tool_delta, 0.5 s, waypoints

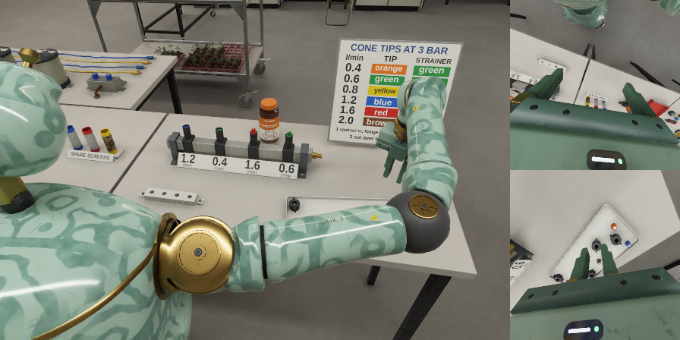R 315 550 589, -2 100 1, 76 2 -65, 22. L -482 302 513, 0 100 1, -100 0 5, 110. Base. Camera 674, -2 66 75, 100 4 0

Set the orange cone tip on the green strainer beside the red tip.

R510549559499500528500 L500500500 B500500500
